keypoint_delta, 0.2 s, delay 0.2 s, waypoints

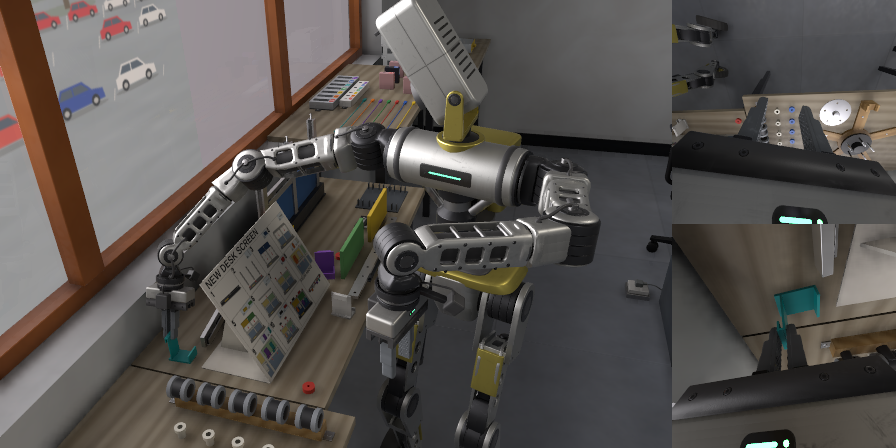R -460 984 1198, -9 94 -33, 97 0 -26, 9. L 69 670 733, 0 100 1, -56 1 -83, 42. Base. Camera 1055, -2 50 87, 100 4 0

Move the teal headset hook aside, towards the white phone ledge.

R500474500503500499494500501 B500500500
